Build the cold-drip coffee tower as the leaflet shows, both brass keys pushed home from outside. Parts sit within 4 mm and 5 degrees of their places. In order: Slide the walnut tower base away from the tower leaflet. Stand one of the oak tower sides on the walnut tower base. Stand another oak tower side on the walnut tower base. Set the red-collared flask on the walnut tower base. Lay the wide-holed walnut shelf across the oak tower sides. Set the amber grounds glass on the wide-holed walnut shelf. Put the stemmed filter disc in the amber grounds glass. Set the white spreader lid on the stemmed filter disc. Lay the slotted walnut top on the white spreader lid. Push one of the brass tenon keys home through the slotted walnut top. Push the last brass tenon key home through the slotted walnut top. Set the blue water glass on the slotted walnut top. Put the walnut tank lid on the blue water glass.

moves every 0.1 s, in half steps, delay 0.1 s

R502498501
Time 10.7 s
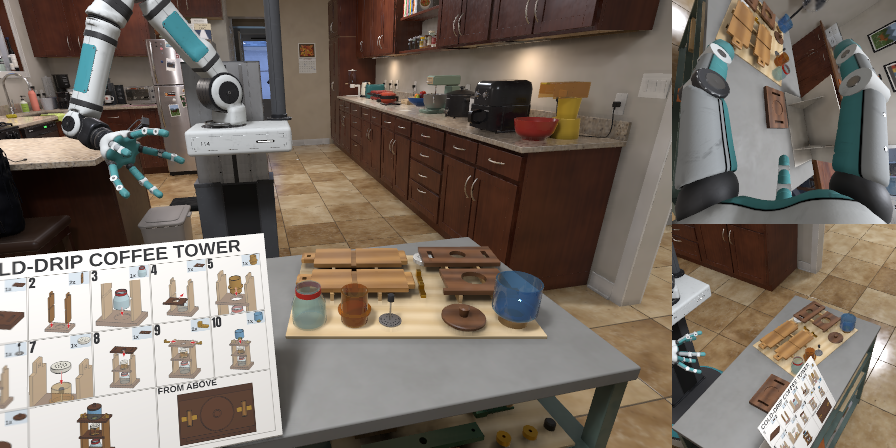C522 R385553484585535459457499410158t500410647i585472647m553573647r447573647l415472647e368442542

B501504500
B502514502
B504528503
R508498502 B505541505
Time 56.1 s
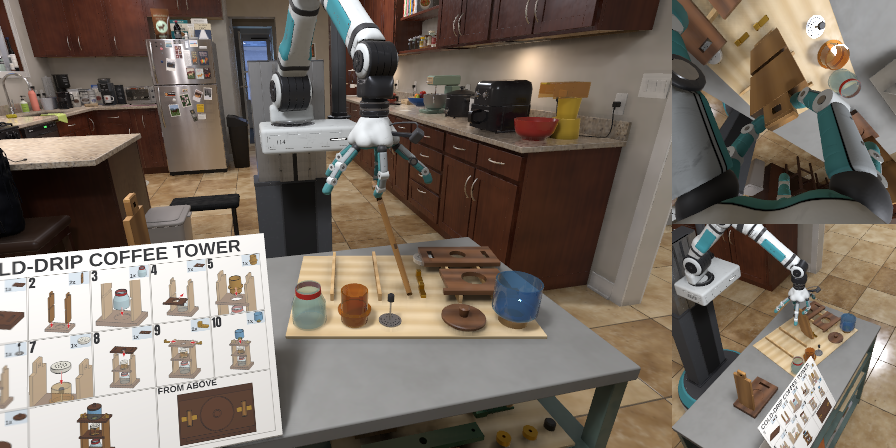C522 R521558451499600500400499502158t500382627i525491648m569595629r431595629l475491648e485443531

R559490499
R531496501
R509498501
hold
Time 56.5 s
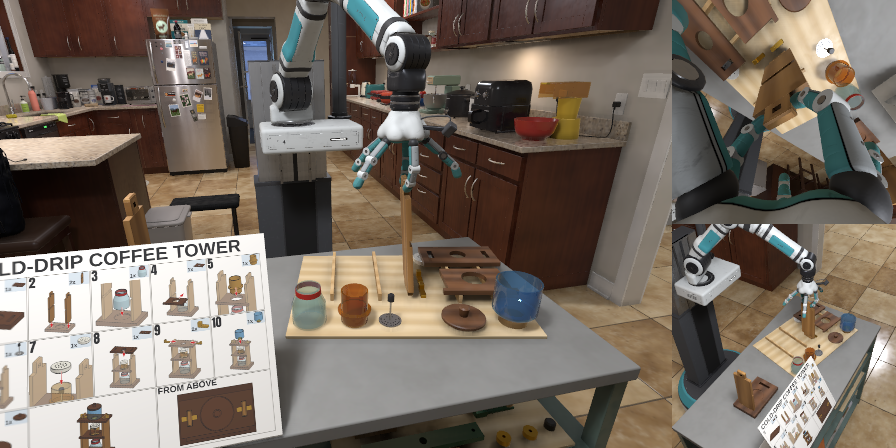C522 R534556451499600500400499502158t500382627i525491648m569595629r431595629l475491648e490446530

hold
hold
R498486503
R498476503
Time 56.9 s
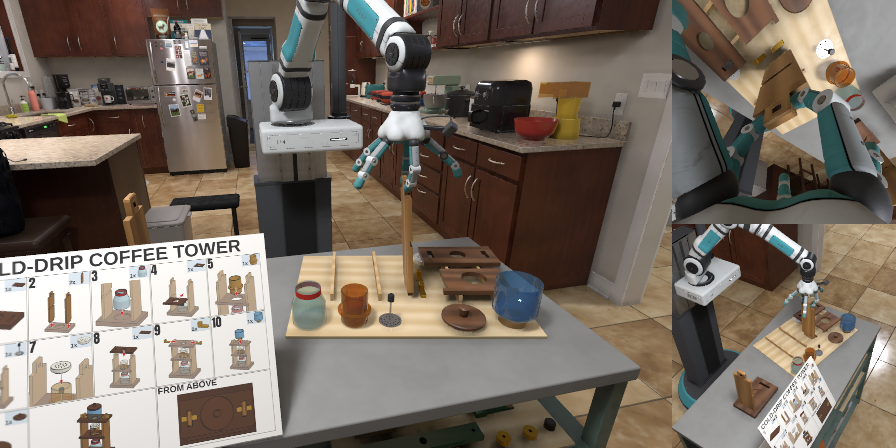C522 R534556451500600500400500502158t500382627i525491648m569595629r431595629l475491648e490446530

hold
R497490501
hold
hold
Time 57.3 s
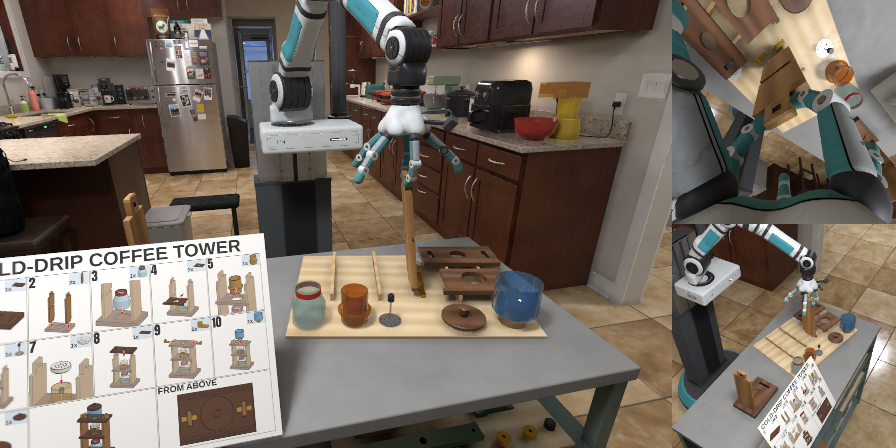C522 R534553451500600500400500502158t500382627i525491648m569595629r431595629l475491648e490445531

hold
hold
R496496502
R496494502
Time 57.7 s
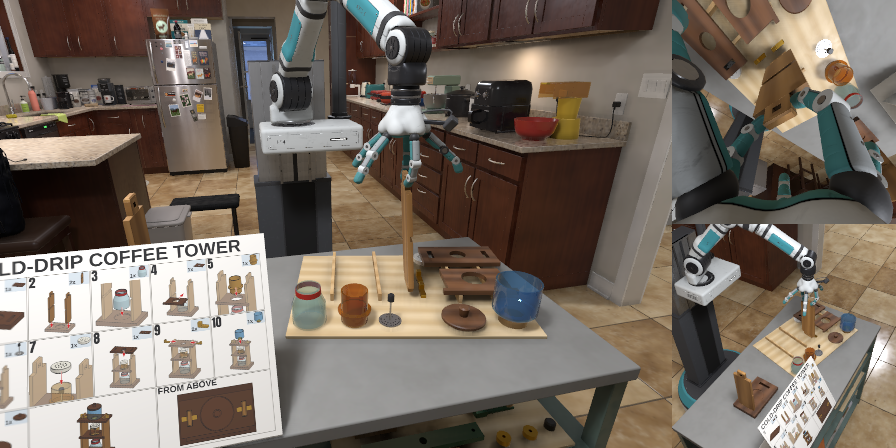C522 R534553451500600500400500502158t500382627i525491648m569595629r431595629l475491648e490445531

hold
hold
hold
R496488502
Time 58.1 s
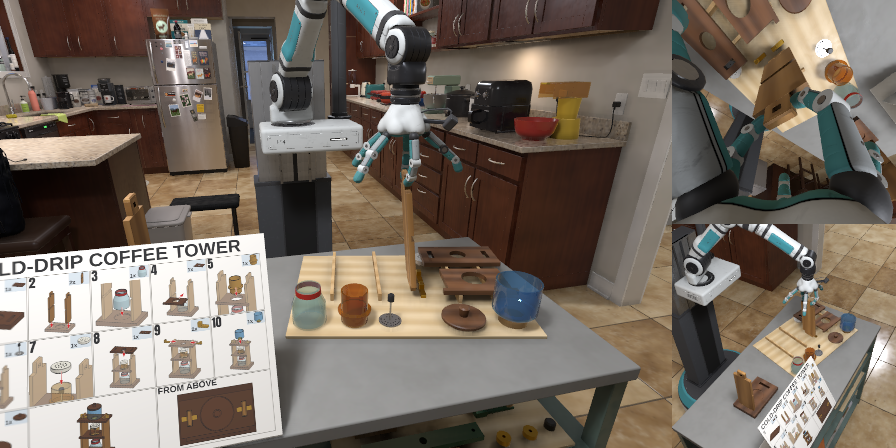C522 R534553451500600500400500502158t500382627i525491648m569595629r431595629l475491648e490445531

R493478503
R492466502500498500500
R492458502500494500500
R484452499500488500500
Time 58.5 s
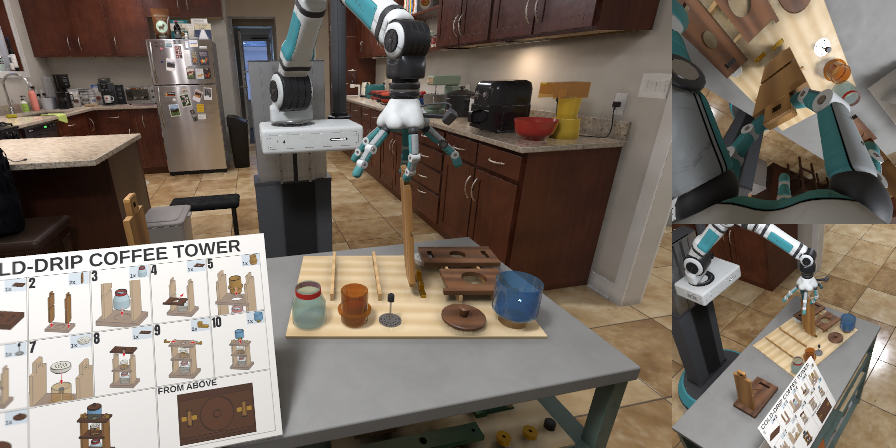C522 R533549451500600500400500502158t500382627i525491648m569595629r431595629l475491648e489444532

R473450497500482500500
R457454495501474498500
R444460494501466498500
R429474491500458500500
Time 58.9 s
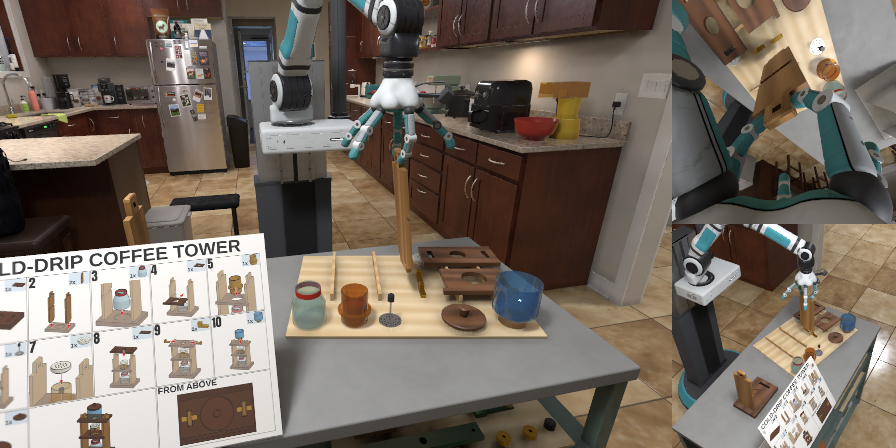C522 R528540450500600500401500489158t500382627i525491648m569595629r431595629l475491648e485440535

R421486488500452500500
R417496487500448500500
R417498487500444500500
R423500489500442500500
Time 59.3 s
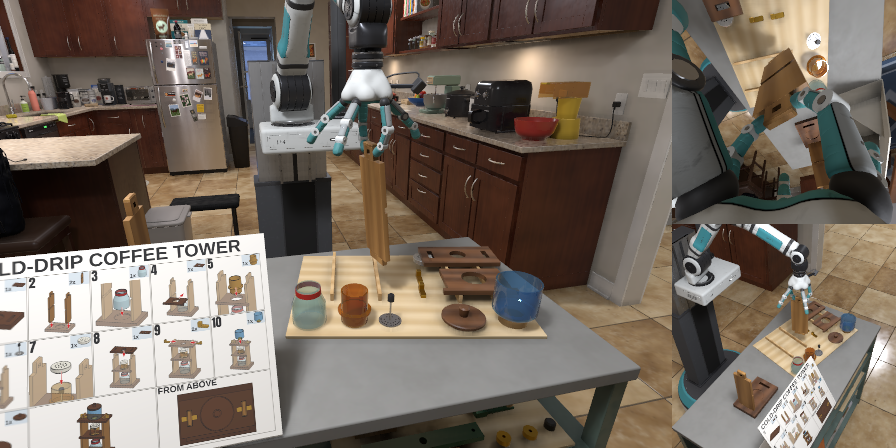C522 R513537447500600500410500456158t500382627i525491648m569595629r431595629l475491648e479438537

R433500491500442500500
R444500494499442502500
R453498495499442502500
R463498497500444500500
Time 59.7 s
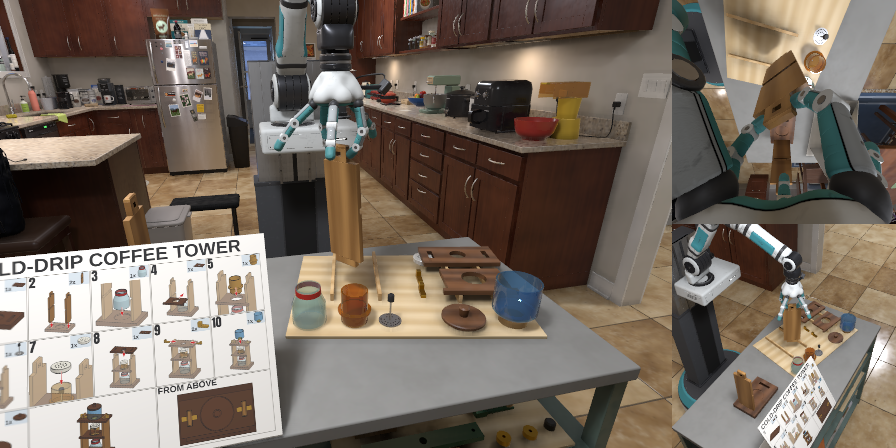C522 R498537445500600500437500422158t500382627i525491648m569595629r431595629l475491648e474437537

R472500498500444500500
R479500498502442501500
R484498499502442501500
R488498499500444500500
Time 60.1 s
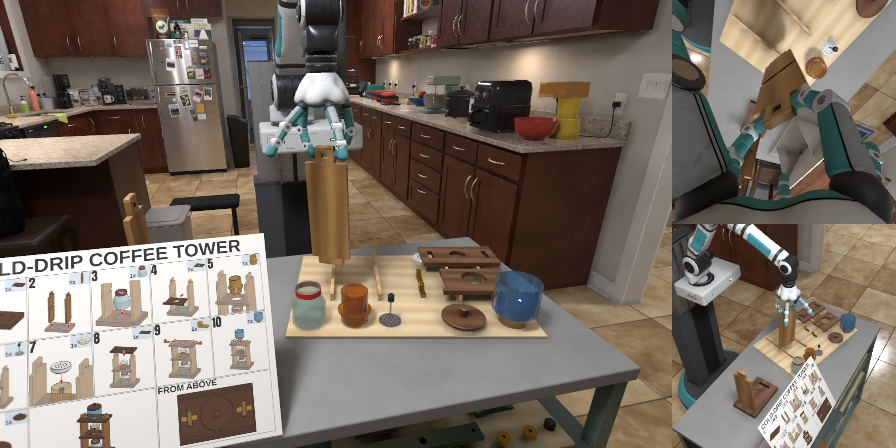C522 R492538444500600500475500403158t500382627i525491648m569595629r431595629l475491648e472437536

R490498501500444500500
R491496503500442500500
R490496501500442500500
R487498501500444500500
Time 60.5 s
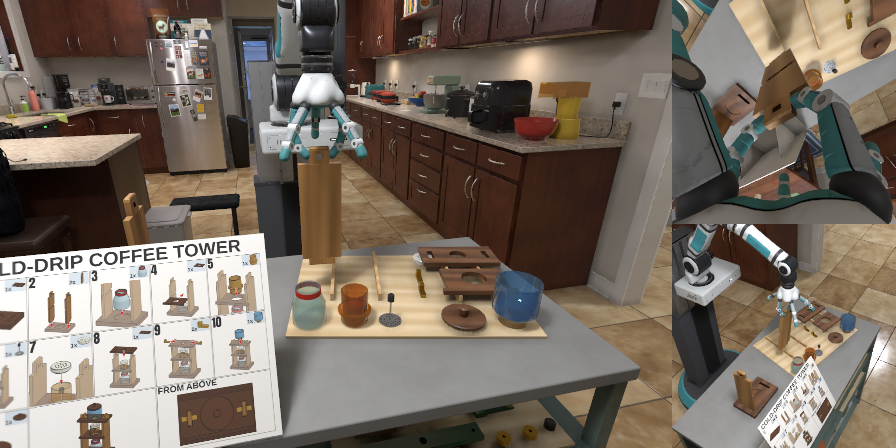C522 R491538443500600500517500401158t500382627i525491648m569595629r431595629l475491648e472437536

R484500499500444500500
R479500498500442500500
R472500498500442500500
R463500497500444500500
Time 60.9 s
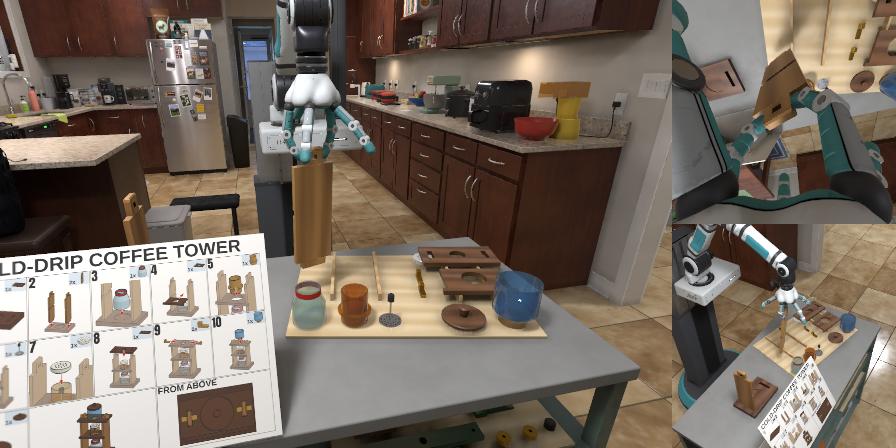C522 R488538443500600500556500417158t500382627i525491648m569595629r431595629l475491648e471437536

R456500494500444500500
R445502492500442500500
R436504491500442500500
R425506490500442500500
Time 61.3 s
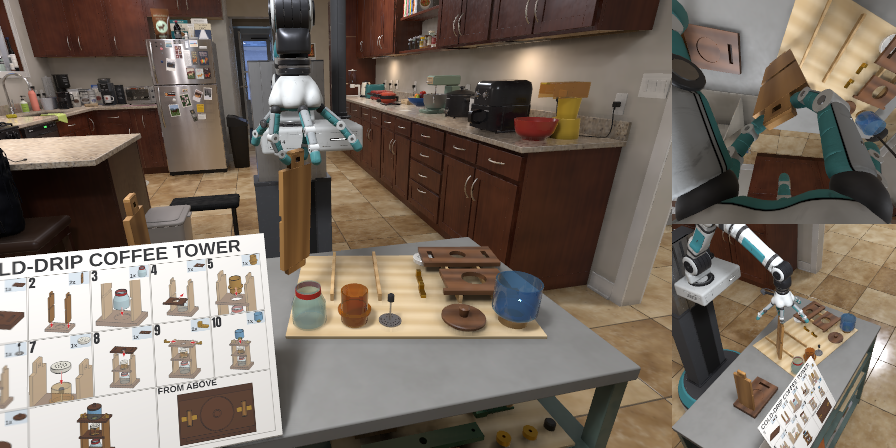C522 R479539441500600500586500448158t500382627i525491648m569595629r431595629l475491648e468437535

R419508489502444501500
R417514487501446503500
R421518488499450502500
R431522492500458500500
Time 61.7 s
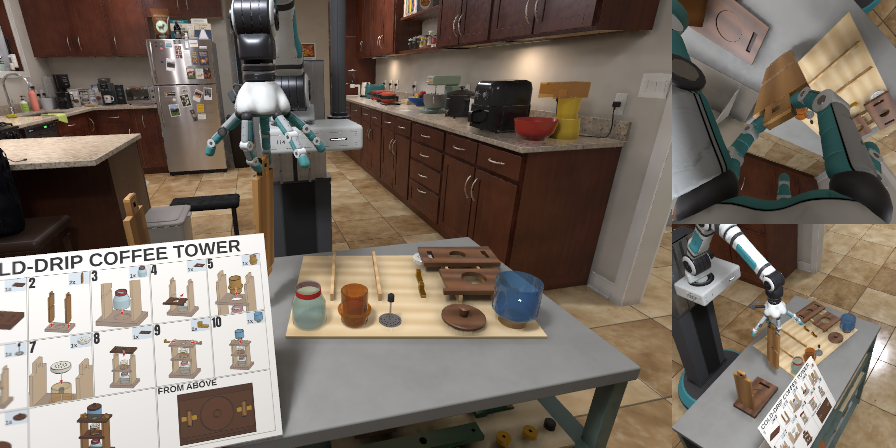C522 R463541438500600501599500487158t500382627i525491648m569595629r431595629l475491648e463439532

R444524494500466500500
R460522495499474502500
R472520498499482502500
R486516500499490502500
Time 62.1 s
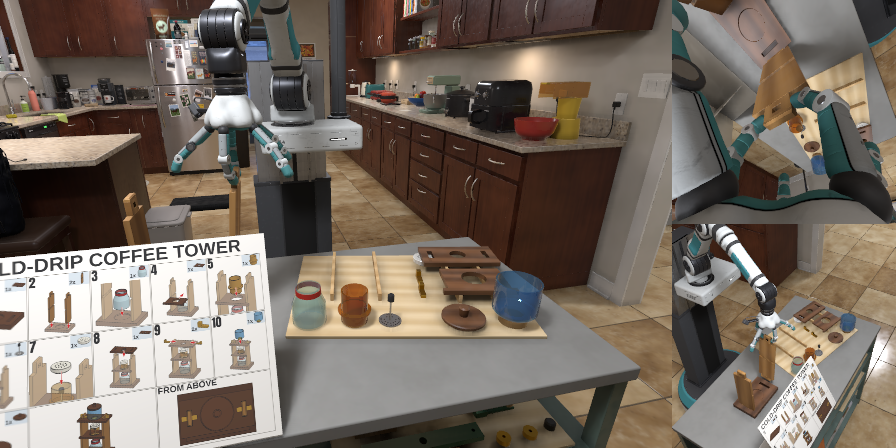C522 R450547436500600501599500514158t500382627i525491648m569595629r431595629l475491648e459442529

R494510501500496500500
R499504502500498500500
hold
hold
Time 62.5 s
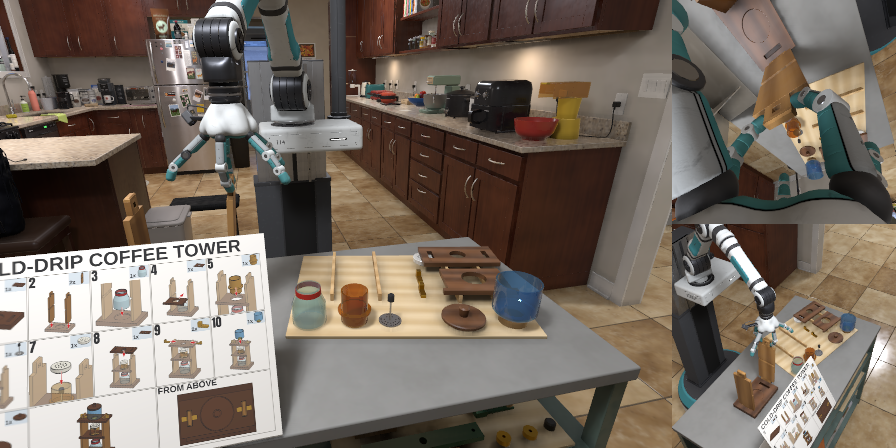C522 R449550436500600500598500519158t500382627i525491648m569595629r431595629l475491648e458443527

hold
hold
hold
R501498503
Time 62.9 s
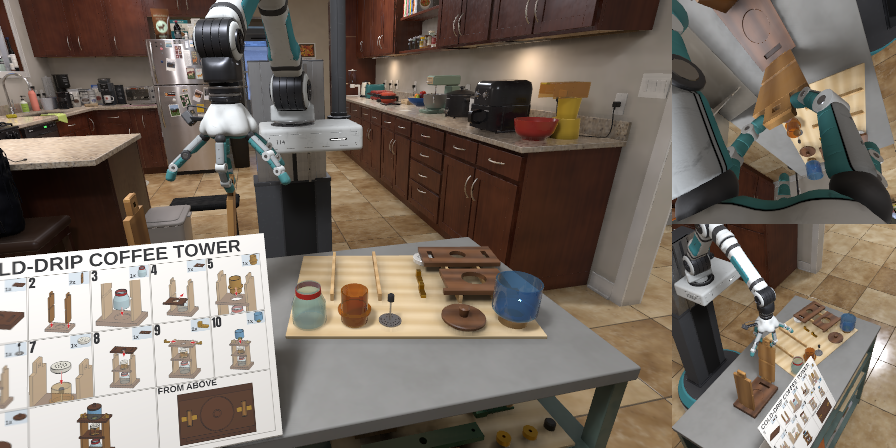C522 R449550436500600500598500519158t500382627i525491648m569595629r431595629l475491648e458443527

hold
hold
hold
hold
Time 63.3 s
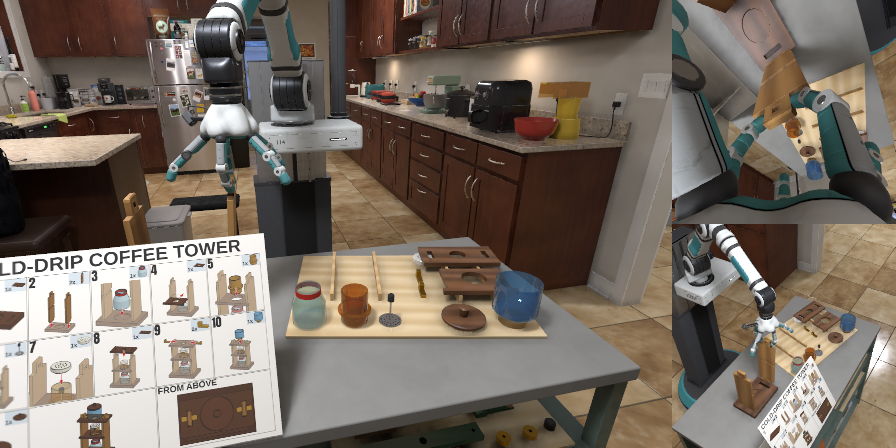C522 R449550436500600500598500519158t500382627i525491648m569595629r431595629l475491648e458443527

hold
hold
hold
hold
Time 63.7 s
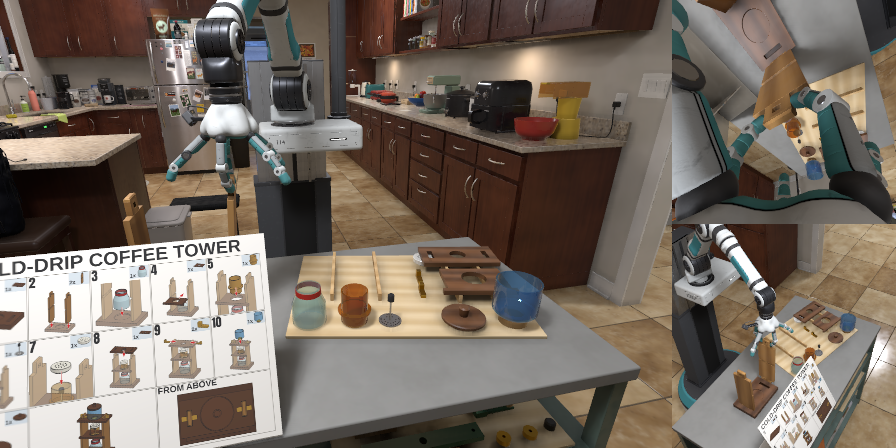C522 R449550436500600500598500519158t500382627i525491648m569595629r431595629l475491648e458443527

hold
R498498503
R494500501
R491500499
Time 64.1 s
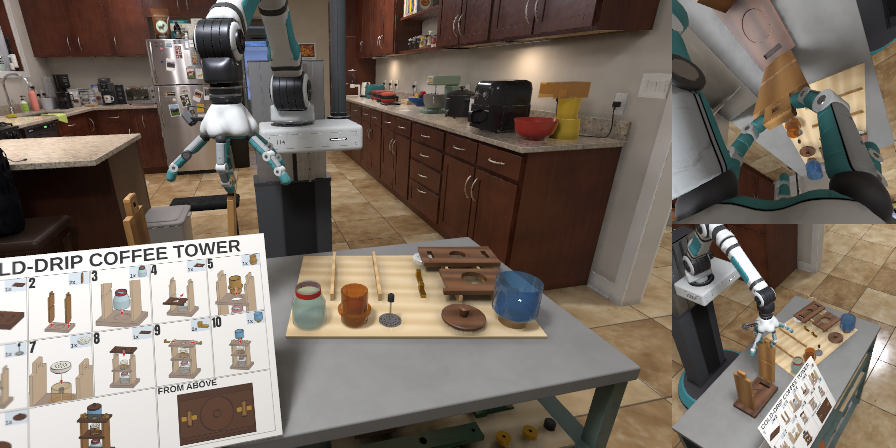C522 R449550436500600500598500519158t500382627i525491648m569595629r431595629l475491648e458443527

R485498497498500499500
R482498498
R481498497
R481498497
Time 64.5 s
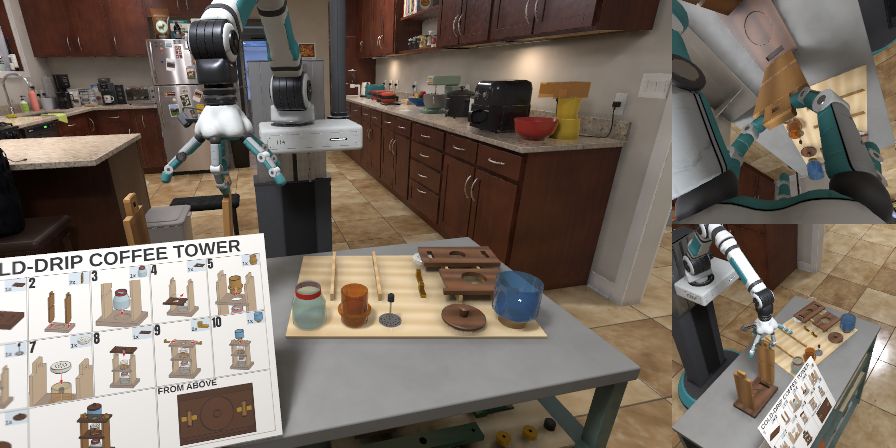C522 R446551435500600500598500519158t500382627i525491648m569595629r431595629l475491648e457443527

R482498498
R488498499
R493498500
hold
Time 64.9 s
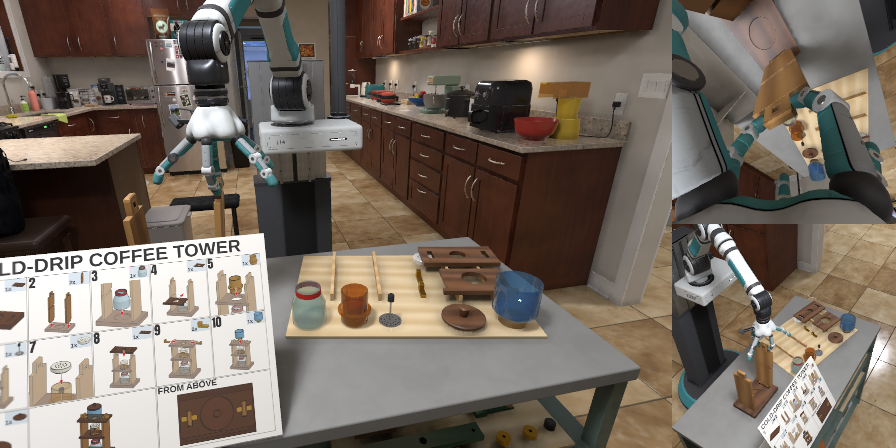C522 R443551434500600500598500519158t500382627i525491648m569595629r431595629l475491648e456444526

hold
hold
hold
R501500503
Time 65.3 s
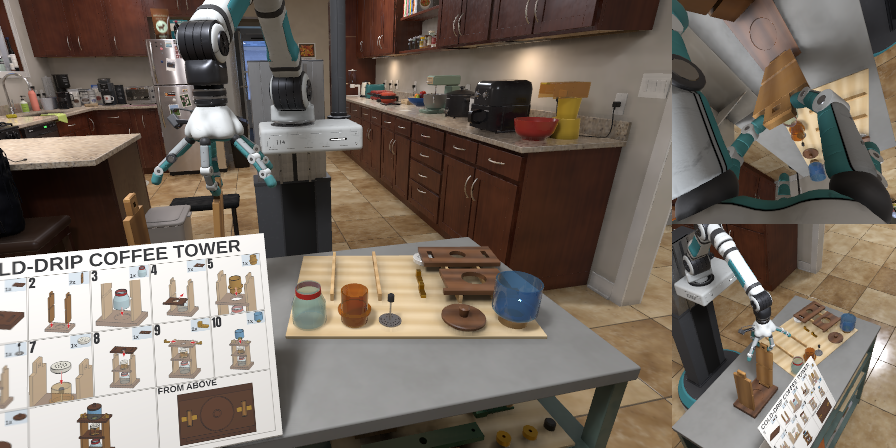C522 R442551434500600500598500519158t500382627i525491648m569595629r431595629l475491648e455444525

R501506503
R498510503500502500500
R499510502
R499506502
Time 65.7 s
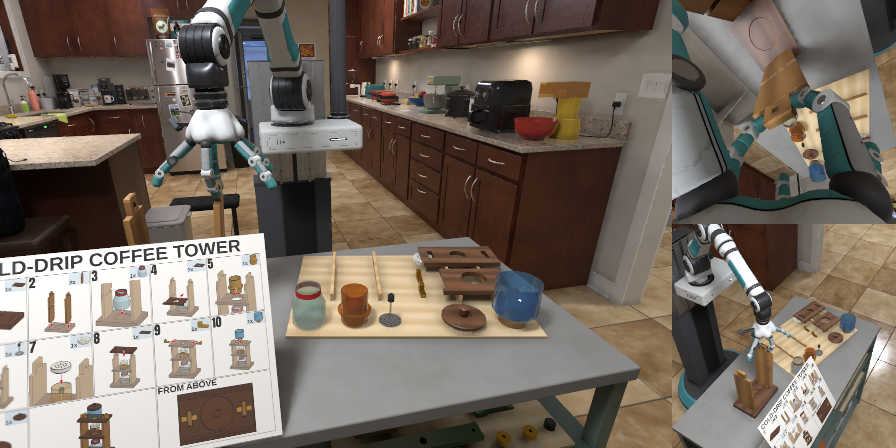C522 R442552434500600500598500519158t500382627i525491648m569595629r431595629l475491648e455445525

hold
hold
hold
R490498501
R479500498
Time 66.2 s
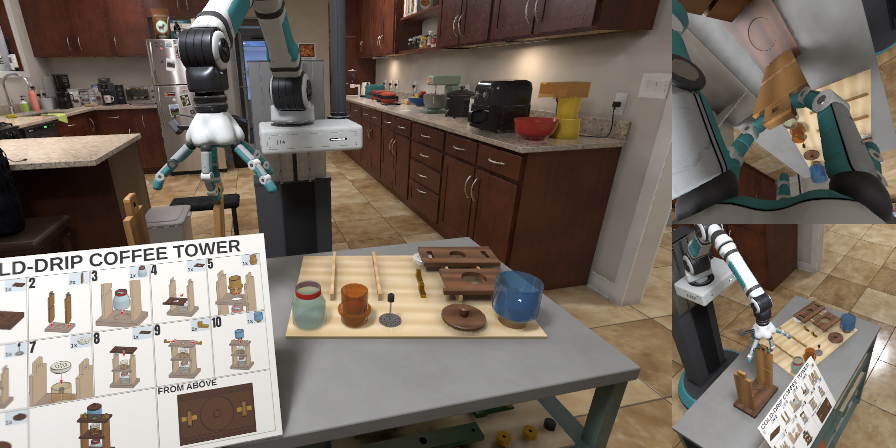C522 R442554434500600500598500518158t500382627i525491648m569595629r431595629l475491648e455445525

R473502497
R475504498
R484508499
R494512501
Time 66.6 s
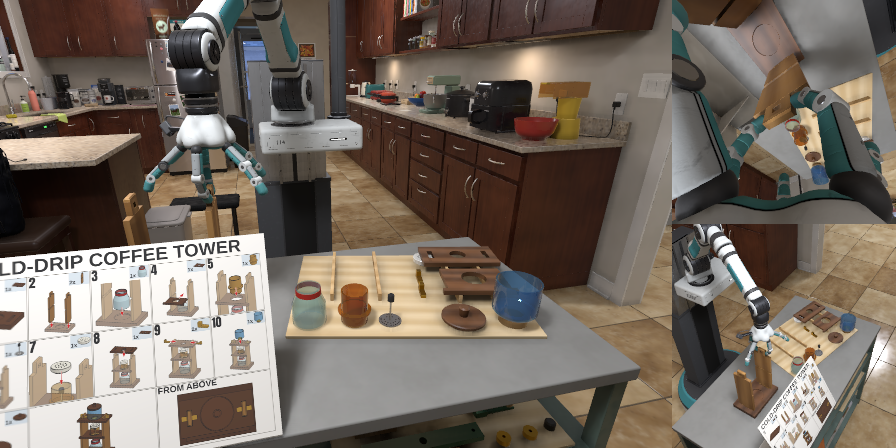C522 R438555433500600500598500518158t500382627i525491648m569595629r431595629l475491648e453446523

hold
R499500504
hold
hold
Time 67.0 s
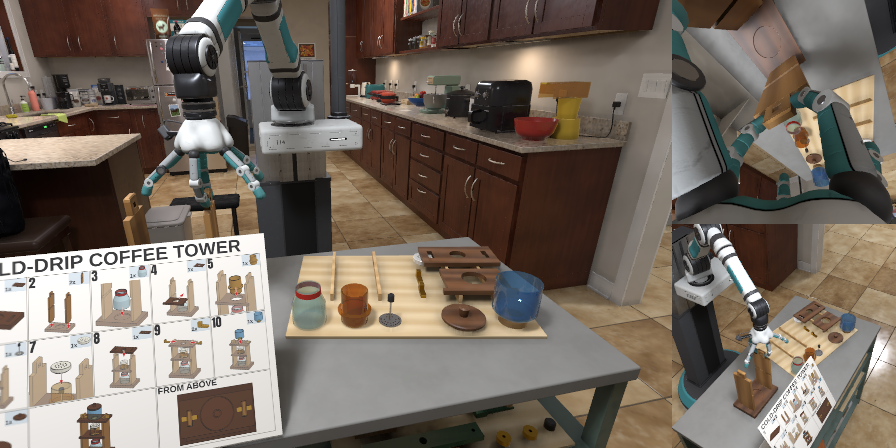C522 R437556433500600500598500518158t500382627i525491648m569595629r431595629l475491648e453447523

Ri507498500l493498500
Ri506498499l494498499
Ri506498499l494498499
R499500502i507498499l493498499
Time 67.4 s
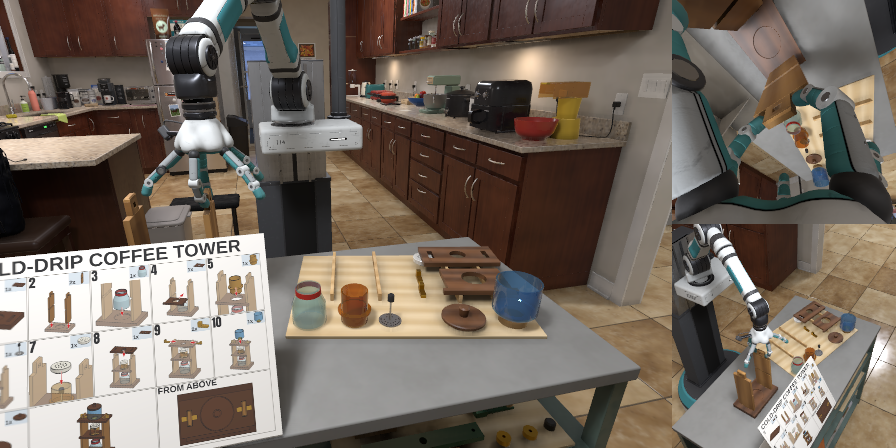C522 R437556433500600500598500518158t500382627i530489647m569595629r431595629l470489647e453447523

Ri508498500l492498500
Ri508498500l491498500
Ri506499500l494499500
hold
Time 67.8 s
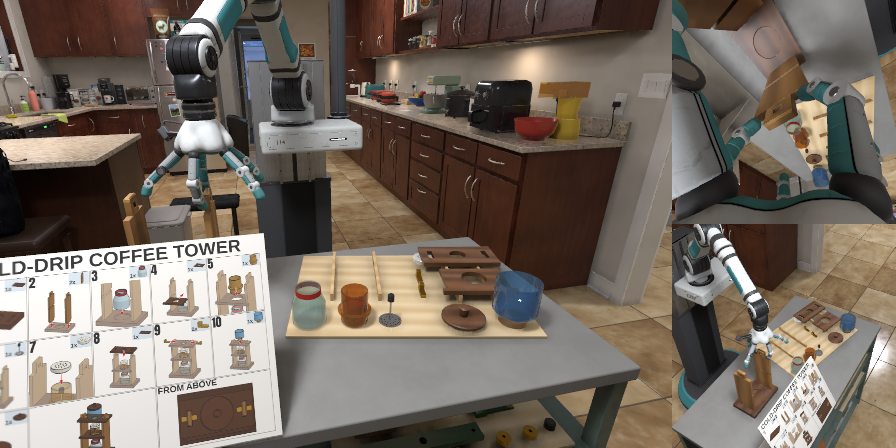C522 R437557433500600500598500518158t500382627i538487647m569595629r431595629l461487647e453447522

hold
R501474503
R501450503
R502442501497502501500
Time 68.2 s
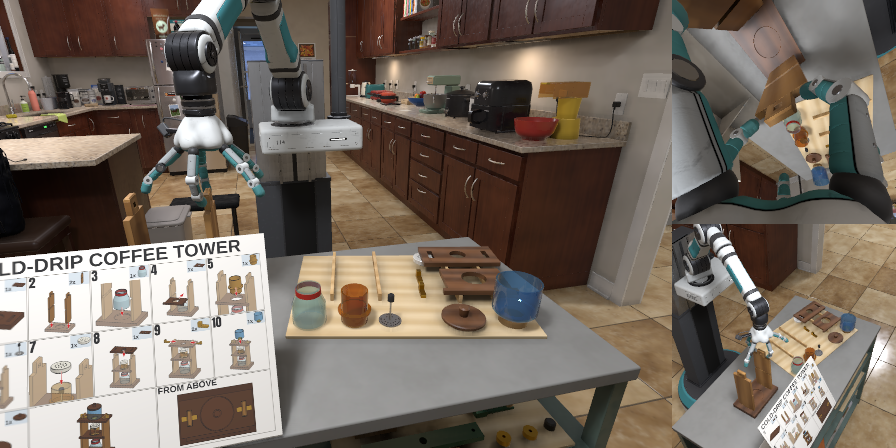C522 R437553433500600500598500518158t500382627i541487647m569595629r431595629l460487647e453446523

R503452502494508501500
R509464501487516501500
R513476502480520501500
R521482502473524501500
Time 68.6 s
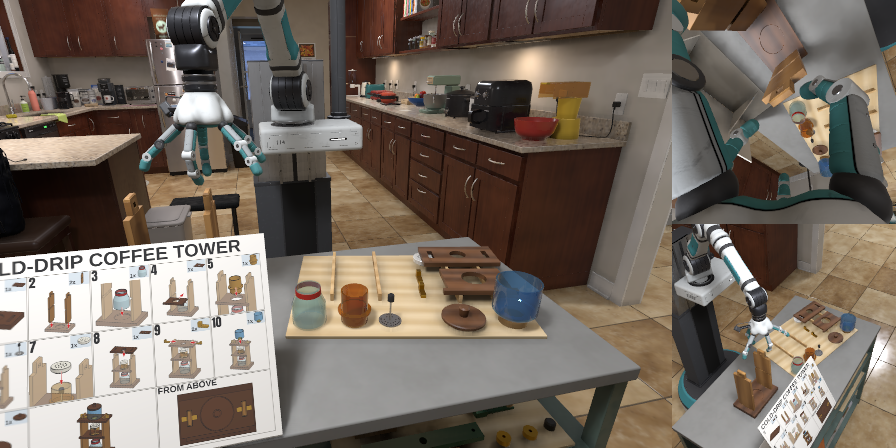C522 R438544433499600493599502510158t500382627i541487647m569595629r431595629l460487647e454442529

R525486502471528500500
R531492501469530496500
R534498499468534493500
R543506497472540488500
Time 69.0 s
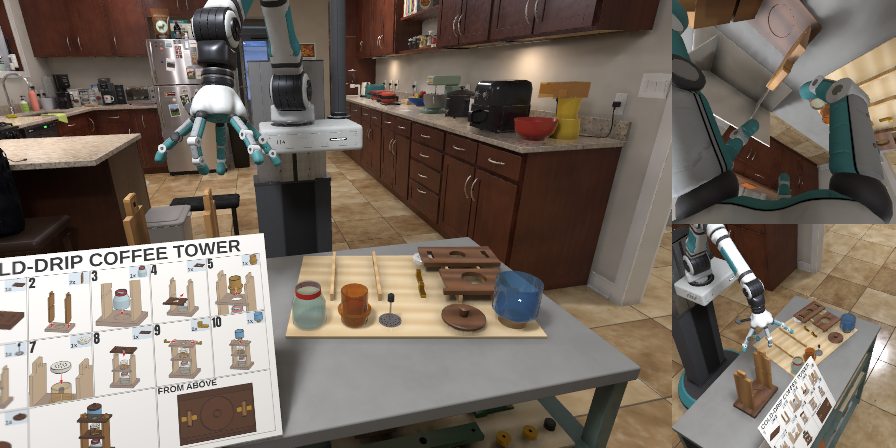C522 R444542432497596472599500489158t500382627i541487647m569595629r431595629l459487647e457436538

R551514496478544483500
R559528494486548478500
R563540492493550474500
R566554489497550472500
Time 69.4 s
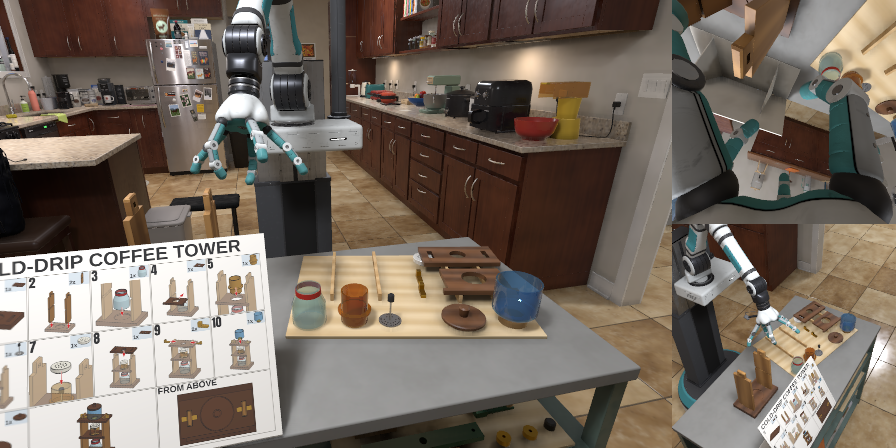C522 R456547430497592460589484457158t500382627i541487647m569595629r431595629l459487647e461434542

R566564484500548471500
R564574483508548474500
R561580481516548477500
R558580479525546481500
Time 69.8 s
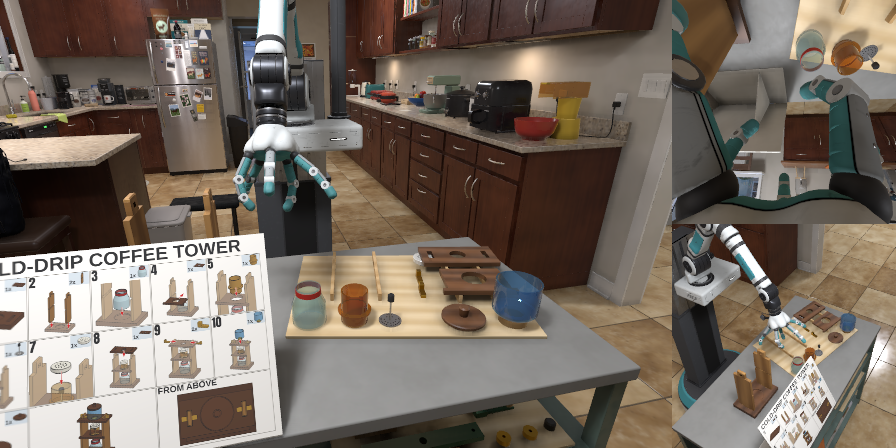C522 R470561427501593464563472428158t500382627i541487647m569595629r431595629l459487647e465439532

R553580478533542486500
R546578478537540491500
R539574478537538496500
R528558483527532499500
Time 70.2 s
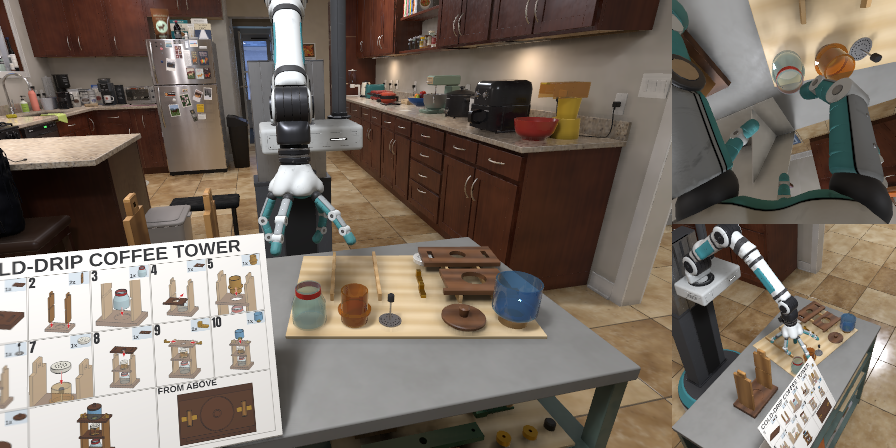C522 R481579422501599488535488407158t500382627i541487647m569595629r431595629l459487647e470454514

R517540490517526500500
R507520497508516498500
R502508501503506499500
R499500502502502501500
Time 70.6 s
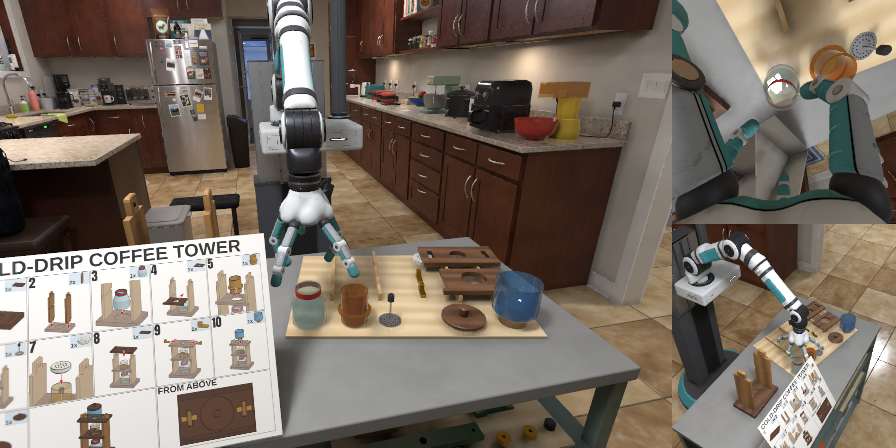C522 R485587420500600500519500402158t500382627i541487647m569595629r431595629l459487647e473467505

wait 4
R497498501
hold
R497498501
hold
